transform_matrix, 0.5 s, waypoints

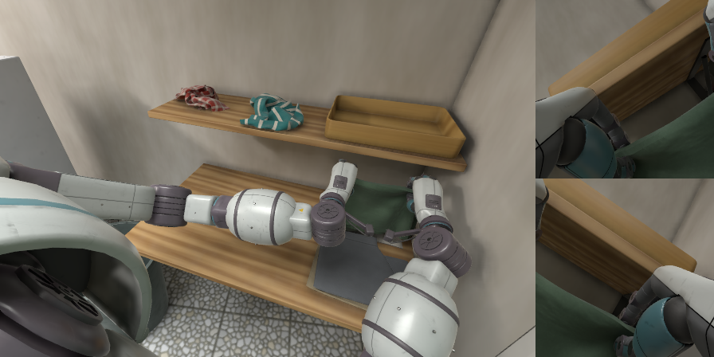R 836 -459 1045, 81 18 -57, 55 11 82, 2, tips 23 50 151, 30 73 154, 6 72 155. L 797 -263 1047, 81 17 -56, -54 -13 -83, 1, tips 22 -50 152, 29 -72 155, 6 -71 154. Base. Camera 99 -389 1504, 71 42 -57, 52 -85 2
right matrix: -0.208 0.554 0.806 0.836 0.978 0.111 0.176 -0.459 0.008 0.825 -0.566 1.045; gripper: 0.002; thumb: 0.023 0.050 0.151; index: 0.030 0.073 0.154; middle: 0.006 0.072 0.155
left matrix: 0.215 -0.542 0.813 0.797 -0.977 -0.126 0.174 -0.263 0.008 -0.831 -0.556 1.047; gripper: 0.001; thumb: 0.022 -0.050 0.152; index: 0.029 -0.072 0.155; middle: 0.006 -0.071 0.154
base: 0.000 0.000 0.000

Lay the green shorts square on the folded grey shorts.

right matrix: -0.208 0.553 0.807 0.838 0.978 0.111 0.176 -0.458 0.008 0.826 -0.564 1.028; gripper: 0.000; thumb: 0.024 0.068 0.144; index: 0.030 0.058 0.149; middle: 0.006 0.064 0.151
left matrix: 0.215 -0.540 0.813 0.799 -0.977 -0.126 0.174 -0.263 0.008 -0.832 -0.555 1.029; gripper: 0.000; thumb: 0.024 -0.070 0.144; index: 0.029 -0.056 0.148; middle: 0.006 -0.065 0.151
